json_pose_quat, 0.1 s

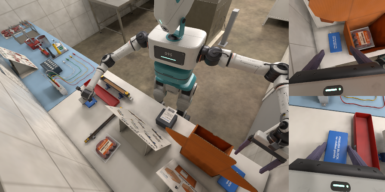R 510 -590 19, -13 -56 -82, -97 23 0, 90. L 454 589 172, 39 -12 -91, -28 -96 0, 109. Base. Camera 800 280 975, -46 -37 -81, -51 86 -11
{"right": {"position": [0.510, -0.590, 0.019], "rotation": [0.235, 0.593, -0.747, 0.187], "gripper": 0.090}, "left": {"position": [0.454, 0.589, 0.172], "rotation": [0.032, 0.968, -0.139, 0.206], "gripper": 0.109}, "base": [0.000, 0.000, 0.000]}

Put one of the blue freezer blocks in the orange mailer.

{"right": {"gripper": 0.079}, "left": {"position": [0.487, 0.587, 0.130], "rotation": [0.029, 0.967, -0.140, 0.209]}}
